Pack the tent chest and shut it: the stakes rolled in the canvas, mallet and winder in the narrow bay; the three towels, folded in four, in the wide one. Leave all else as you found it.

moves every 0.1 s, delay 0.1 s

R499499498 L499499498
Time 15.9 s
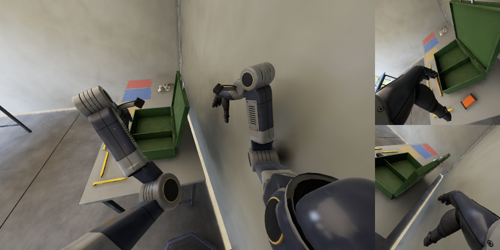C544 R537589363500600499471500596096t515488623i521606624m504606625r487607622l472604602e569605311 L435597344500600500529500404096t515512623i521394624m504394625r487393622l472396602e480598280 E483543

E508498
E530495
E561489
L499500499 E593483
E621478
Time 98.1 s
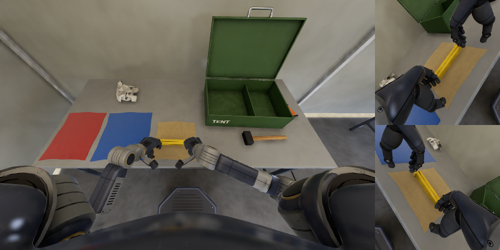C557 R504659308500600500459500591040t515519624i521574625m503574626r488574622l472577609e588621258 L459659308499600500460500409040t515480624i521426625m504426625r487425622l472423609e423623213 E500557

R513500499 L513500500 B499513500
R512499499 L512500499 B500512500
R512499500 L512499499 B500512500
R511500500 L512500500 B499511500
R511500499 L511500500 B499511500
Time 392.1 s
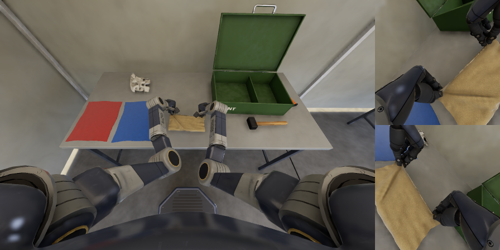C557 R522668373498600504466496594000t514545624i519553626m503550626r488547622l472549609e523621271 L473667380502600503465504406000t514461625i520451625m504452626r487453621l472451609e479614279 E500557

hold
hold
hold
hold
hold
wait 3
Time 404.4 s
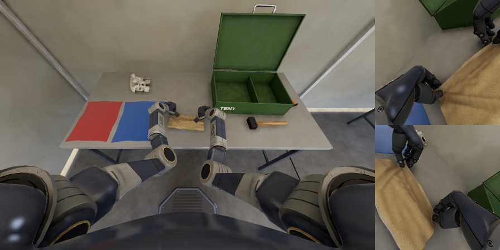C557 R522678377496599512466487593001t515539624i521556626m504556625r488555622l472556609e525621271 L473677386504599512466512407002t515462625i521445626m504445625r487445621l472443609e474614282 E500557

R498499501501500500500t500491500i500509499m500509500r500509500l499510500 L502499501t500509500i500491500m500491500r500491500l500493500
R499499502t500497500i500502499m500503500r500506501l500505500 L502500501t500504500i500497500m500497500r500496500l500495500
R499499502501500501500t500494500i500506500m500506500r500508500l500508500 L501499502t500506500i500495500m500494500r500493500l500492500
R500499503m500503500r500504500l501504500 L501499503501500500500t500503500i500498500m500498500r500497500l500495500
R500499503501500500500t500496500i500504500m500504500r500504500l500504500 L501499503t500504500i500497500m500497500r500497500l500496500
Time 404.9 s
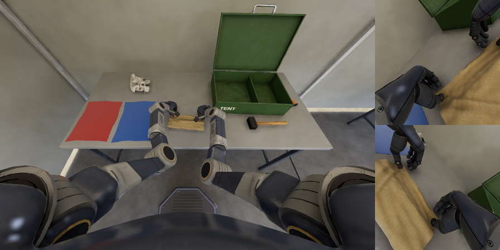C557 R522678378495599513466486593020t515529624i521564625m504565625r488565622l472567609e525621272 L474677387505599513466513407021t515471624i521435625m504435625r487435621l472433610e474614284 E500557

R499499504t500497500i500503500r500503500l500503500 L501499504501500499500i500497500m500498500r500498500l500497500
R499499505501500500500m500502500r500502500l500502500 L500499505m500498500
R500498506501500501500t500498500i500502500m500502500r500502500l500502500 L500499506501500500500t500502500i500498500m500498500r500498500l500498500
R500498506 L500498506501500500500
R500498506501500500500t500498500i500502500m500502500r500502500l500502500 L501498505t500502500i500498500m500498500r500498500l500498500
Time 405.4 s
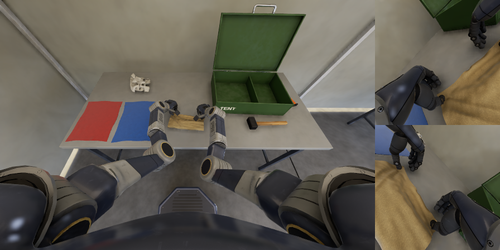C557 R521677381495599514466485593027t515526624i521568625m504568625r488569622l472571609e525620275 L474677390505599514466515407027t515474624i521432625m504432625r487432621l472429610e473612286 E500557

R500497505 L500497505
R500495504t500497500i500502500m500503500r500503500l500503500 L500495504t500503500i500497500m500497500r500497500l501497500
R499494503i500502500m500502500r500502500 L501493503
R499492501499500500500t500495500i500504500m500504500r500504500l500504500 L501492501t500504500i500497500m500496500r500496500l500496500
R499489500498500499500 L501489500498500501500t500504500i500497500
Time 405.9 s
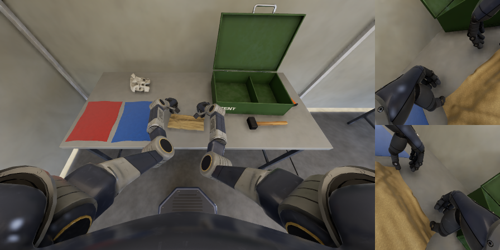C557 R521676384495599515466484593033t515523624i521571625m504571625r488572622l472574609e525618277 L474675393506599514466515407033t515477624i521429625m504429625r487428621l473426610e472610289 E500557

R499486500497500499500t500496500i500504500m500504500r500504500l500504500 L501486500497500501500t500504500i500497500m500496500r500496500l500497500
R499486500497500499500t500497500 L501486500497500501500t500503500i500497500m500497500r500497500l500497500
R499488500498501499500 L501489499498500501500
L501493499499500501500
R500497499
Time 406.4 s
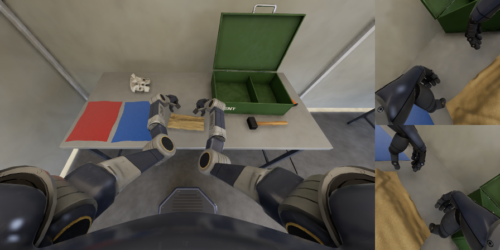C557 R521670385497599511467489594043t514518624i521576625m504576625r487576622l472579610e523616279 L475670394504599510466511407043t515482624i521424625m504424625r487424621l472422610e474608290 E500557

L500499499
hold
R499499498t501498500i500502500m500502500r500502500l500502500 L499498499
R496496495499502500500 L498493496e504497500
R493493492498505499500t500496500i500504500m500504500r500504500l500504500 L495487492499499500500
R491490489497507499500t500496500i500504500m500504500r500504500l500504500 L492481488498498501500
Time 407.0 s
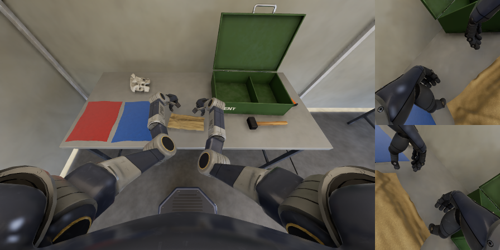C557 R520668383497600509469490595046t515516624i521578625m504578625r487578622l472580610e521616277 L474667393504599510466510407043t514482624i521424625m504424625r487423621l472421610e476608289 E500557

R489490486497507500500t500496500i500504500m500504500r500504500 L489479485498498501500
R488493486498507500500t500495500i500505500m500505500r500505500l501504500 L488478484498498500500
R488496487498507499500i500503500m500503500r500503500 L487479482498498500500
R488499487498507499500t500494500i500505500m500505500r500505500l500505499 L485479479498498501500
R488500487498507500500t500497500i500503500m500503500r500503500l500503500e490499491 L483479476497497501500
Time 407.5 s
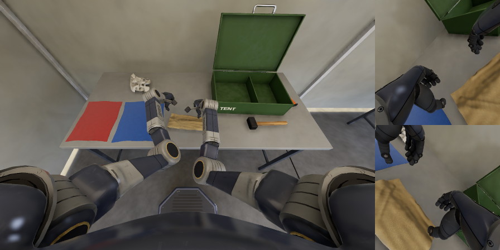C557 R514665377499600505482495598059t515510624i521584625m504584625r487584622l473587610e517618271 L468656385502600507469507405043t514482624i521424625m504424625r487423621l472421610e479611283 E500557

R487500487498506500500t500494500i500506500m500506500r500506500l500505499 L481478472497497501500
R487500487498506500500t500497500i500503500m500503500r500503500l501501500 L479478469497497501500e504505490
R488501487498506500500t500494500i500506500m500506500r500506500l500504498 L478479466497497500500e503505490
R488501487498505500500t500497500i500503500m500503500r500503500 L477479464497497500500e500506491
R488501488499505500500t500495500i500505500m500505500r500505500l499506498 L477479464498498501500e498507491
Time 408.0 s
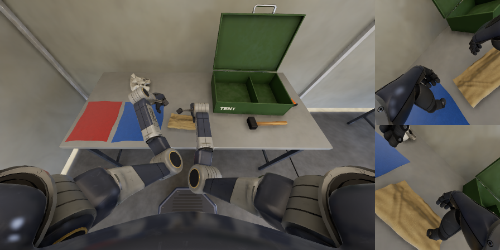C557 R507666370500600502494498600073t515503624i521591625m504591625r487592622l473591608e513618265 L457644368501600502475502403043t515482624i521424625m504424625r487423621l472421610e480615276 E500557

R489501490499505500500l499505498 L478480463498498501500e498506492
R491501491499504500500t500495500i500504500m500504500r500504500l499506497 L479482463498497500500
R492501492500503500500i500503500m500503500r500503500l500504498 L479484463
R493502493500503500500t500497500i500503500m500504500r500504500l500505498 L479484460499498500500
R493502494500503500500t500497500i500503500m500504500r500504500l500505498 L479484457499497500500
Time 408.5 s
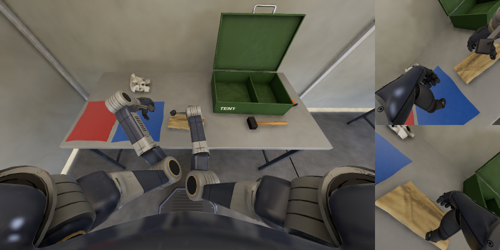C557 R502666365500600501502499600085t515497624i521597625m504596625r487597622l473594607e512618261 L445634349500600501479501402043t515482624i521424625m504424625r487423621l472421610e478620270 E500557

R493503494500503500500l499505498 L479484454499497500500e494506492
R493504494500502500500t500497500i500503500m500502500r500502500l499503498 L478485453499498500500e494505495
R494505495500502500500l500502499 L480486455499498500500e492504497
R495506496500502500500m501502500r500501500 L481488459499498500500e491504499
R496506496500502500500 L485490466e492502502
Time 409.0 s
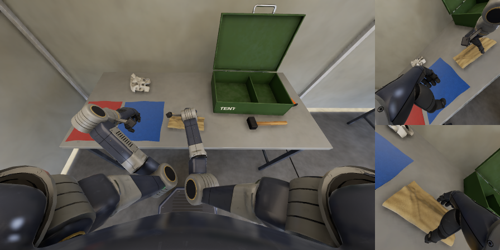C557 R498669363500600500507500600093t514492624i521601625m503600625r487601622l472599605e511618260 L434626325500600500484500401043t515482624i521424625m504424625r487423621l472421610e474623266 E500557

R498506497 L489493473500499500500e494501504
R500506498 L492496483e495501504
R501506498 L496498490e496499503
R501507499 L498498494499500500500e497499503
R501508499 L498499495
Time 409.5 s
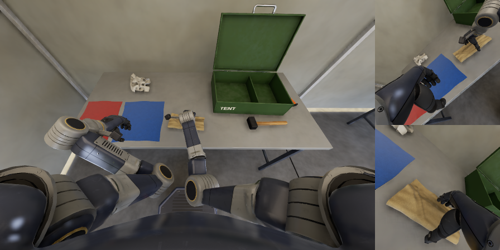C557 R497672362500600500508500600094t514492624i521601625m504602625r487601622l472601604e511619259 L429623315500600501486501401043t515482624i521424625m504424625r487423621l472421610e472624267 E500557

R500508499 L498499495
R500508499 L499499496
R500506499 L500499497
R500505498
hold
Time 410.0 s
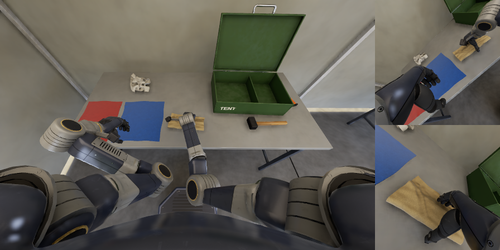C557 R497677362500600500508500600094t514492624i521601625m504602625r487601622l472601604e512619259 L428623313500600500486500401043t515482624i521424625m504424625r487423621l472421610e471624268 E500557

R501500499
hold
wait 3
R501499499 L501499498
hold
R501499499
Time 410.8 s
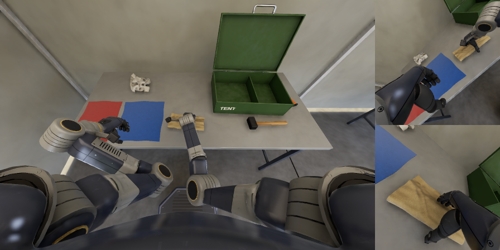C557 R497677362500600500508500600094t514492624i521601625m504602625r487601622l472601604e513619259 L428623313500600500486500401043t515482624i521424625m504424625r487423621l472421610e471624268 E500557

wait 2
Rt501506500i500494500m500495500r500496500l500496502
hold
Rt500505500m500495500r500496500
Rt500505500i500495500m500495500r500496500l500496502
Rt500506500i500495500m500495500r500496500
Ri500495500m500495500r500496500l500496502
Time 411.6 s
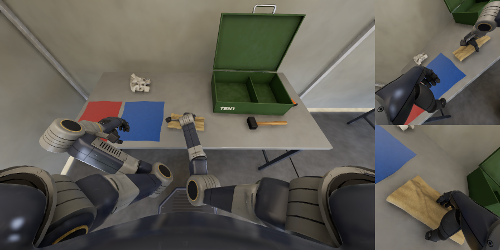C557 R497677362500600500508500600079t515500624i521593625m504595625r487596622l472595607e513619259 L428623313500600500486500401043t515482624i521424625m504424625r487423621l472421610e471624268 E500557

Rt500505500i500495500m500495500r500496500l500496502
Rt500505500i500495500m500495500r500496500l500496501
Rt500505500i500495500m499495500r500496500l500496501
Rt500505500i500495500m499495500r500495500l500496500
Rt500505500i500495500m500495500r500495500l500499499
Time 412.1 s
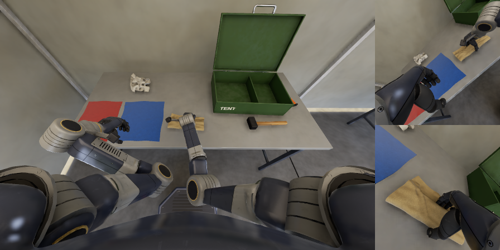C557 R497677362500600500508500600063t515508624i521586625m504587625r487589622l473586610e513619259 L428623313500600500486500401043t515482624i521424625m504424625r487423621l472421610e471624268 E500557

Rt500504500i500495500m500495500r500495500l499501499
Rt500504500i500495500m500495500r500495500
Rt500504500i500495500m500495500r500495500l499503498
Ri500495500m500495500r500495500l499503498
Ri500495500m500495500r500495500l499508498
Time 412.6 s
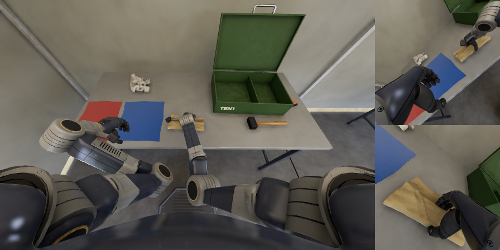C557 R497677362500600500508500600055t515511624i521581625m504582626r487582622l473583611e513619259 L428623313500600500486500401043t515482624i521424625m504424625r487423621l472421610e471624268 E500557

Rt500501500i500495500m500494500r500495500
Rt500501500i500495500r500495500
Rt500501500i500495500m500494499r500495500
Rt499501500i500494500m500494499r500494500
Rm500494499r500494500
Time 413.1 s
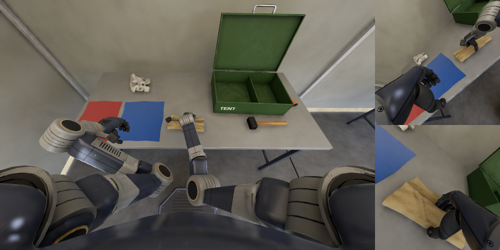C557 R497677362500600500508500600055t516506624i521577626m504577626r487577622l472590609e513619259 L428623313500600500486500401043t515482624i521424625m504424625r487423621l472421610e471624268 E500557

Rt499502500i500494500m500494500r500494499
Rt500502500i500494500m500494500r500494499
Ri500493499r500493499
Rt500503500i500493499m500493499
Ri500493499m500493499r501494500
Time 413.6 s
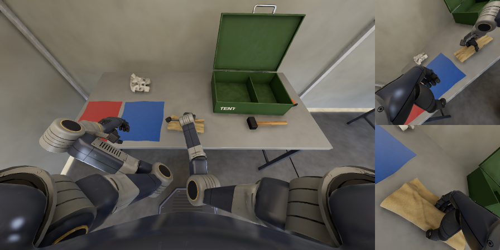C557 R497677362500600500508500600055t516501624i521571626m504571626r487571622l472590609e513619259 L428623313500600500486500401043t515482624i521424625m504424625r487423621l472421610e471624268 E500557

Rt499504500r501494500
Rt499507500i500497499m501498499
Rt499516500i499494498m501496498r500495499
Rt499524500i499490498m501494498l500499500
Rt500527499i499488497
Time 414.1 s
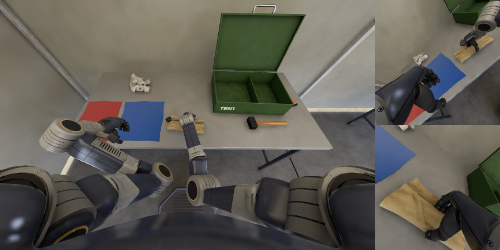C557 R497677362500600500508500600055t517500624i521570625m504570626r487568623l472590609e513619259 L428623313500600500486500401043t515482624i521424625m504424625r487423621l472421610e471624268 E500557

hold
Rm500494498r501495498l500498500
hold
hold
Rr500496499l500498500
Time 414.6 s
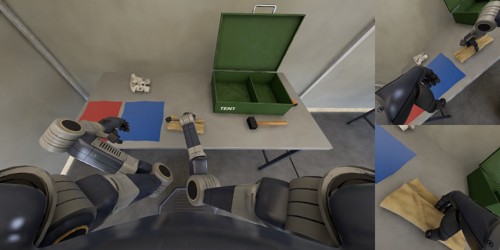C557 R497677362500600500508500600053t517501624i521570625m504569626r487568622l472587609e513619259 L428623313500600500486500401043t515482624i521424625m504424625r487423621l472421610e471624268 E500557

hold
hold
Rl500498500
hold
hold
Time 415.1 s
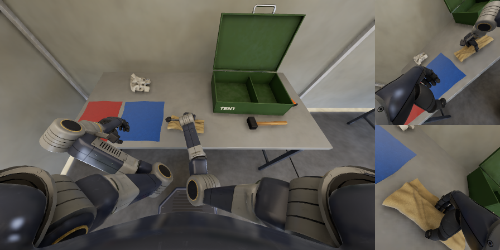C557 R497677362500600500508500600053t517501624i521570625m504569625r487568622l472584609e513619259 L428623313500600500486500401043t515482624i521424625m504424625r487423621l472421610e471624268 E500557

Rl500499500
Rl500498500
hold
hold
Rl500498500
hold
hold
Rl500498500
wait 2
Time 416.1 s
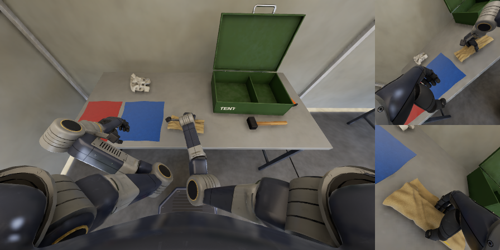C557 R497677362500600500508500600053t517501624i521570625m504569625r487568622l472579609e513619259 L428623313500600500486500401043t515482624i521424625m504424625r487423621l472421610e471624268 E500557

Rl501498500
hold
hold
R501498500l500499500
R501496500l500499500
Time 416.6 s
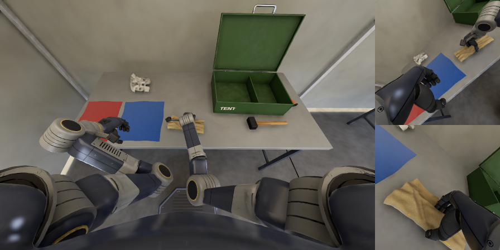C557 R497677362500600500508500600053t517501624i521570625m504569625r487568622l473577609e513619259 L428623313500600500486500401043t515482624i521424625m504424625r487423621l472421610e471624268 E500557

R500493499
R500491499m500494498l500499500
R500491499l500499500
R500489499
R500486499l500499500
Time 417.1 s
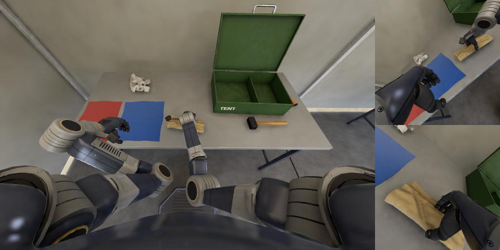C557 R497673362500600500508500600053t517501624i520570625m504569625r487568622l473576609e512619259 L428623313500600500486500401043t515482624i521424625m504424625r487423621l472421610e471624268 E500557

R501484499l500499500
R501483499
R501482499l500499500
R500481499l500499500e493494501
R500482499
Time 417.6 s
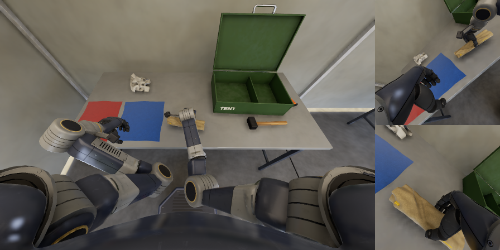C557 R497664362500600500508500600053t517502624i520570625m504569625r487568622l472575609e510618259 L428623313500600500486500401043t515482624i521424625m504424625r487423621l472421610e471624267 E500557

R500485499l500499500
R501489499l500499500
hold
Rl500499500
R501499499l500499500
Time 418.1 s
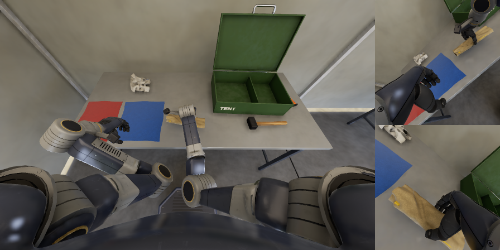C557 R497660362500600500508500600053t517502624i520570625m504569625r487568622l472574609e509617259 L428623313500600500486500401043t515482624i521424625m504424625r487423621l472421610e471624267 E500557

hold
Rl500499500
Rl500499500
hold
Rl500499500
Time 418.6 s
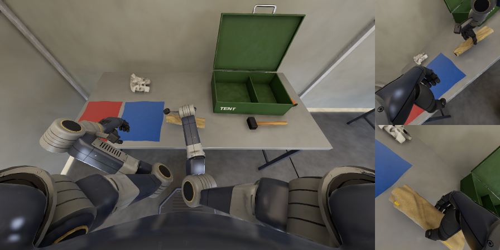C557 R497660362500600500508500600053t517502624i520570625m504569625r487568622l472572609e509617259 L428623313500600500486500401043t515482624i521424625m504424625r487423621l472421610e471624267 E500557

hold
Rl500499500
Rl500499500
hold
Rl500499500
hold
Rl500499500
hold
Rl500499500
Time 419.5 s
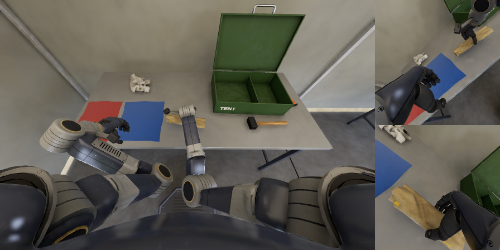C557 R497660362500600500508500600053t517502624i520570625m504569625r487568622l472569609e509617259 L428623313500600500486500401043t515482624i521424625m504424625r487423621l472421610e471624267 E500557

hold
Rl500499500
hold
Rl501499500
hold
Rl500499500
hold
hold
Rl500499500
hold
hold
Rl500499500
hold
hold
Rl500499500
hold
hold
Rl500499500
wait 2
Rl501499500
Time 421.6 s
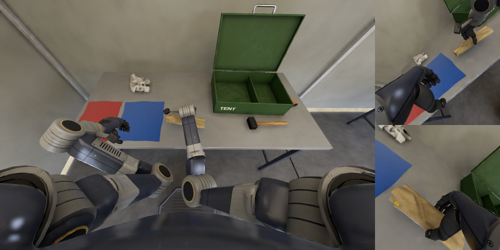C557 R497660362500600500508500600053t517502624i520570625m504569625r487568622l472565609e509617259 L428623313500600500486500401043t515482624i521424625m504424625r487423621l472421610e471624267 E500557

hold
hold
hold
hold
R505491497500499500500
R510483496500497500500
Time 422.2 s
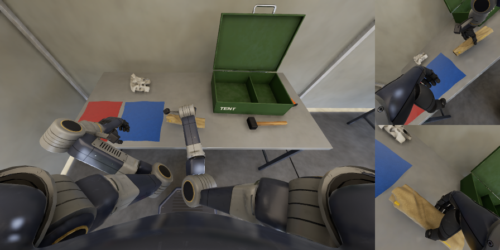C557 R497660362500600500508500600053t517502624i520570625m504569625r487568622l473565609e509617259 L428623313500600500486500401043t515482624i521424625m504424625r487423621l472421610e471624267 E500557

R515477495500495500500
R518475494500494500500
R520476494500493500500
R521478495500492500500
R522481496500492500500e501499506
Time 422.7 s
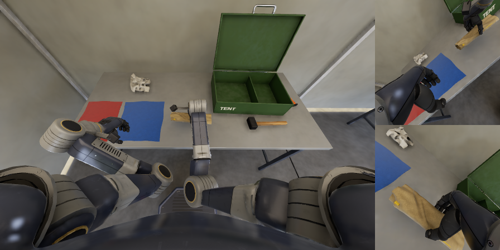C557 R507647359500600501496499600053t517502624i520570625m504569625r487568622l473565609e511618259 L428623313500600500486500401043t515482624i521424625m504424625r487423621l472421610e471624267 E500557

R523483496500492500500
R525484496500491500500
R527486496499490500500
R529487497499490500500
R530487497500489500500
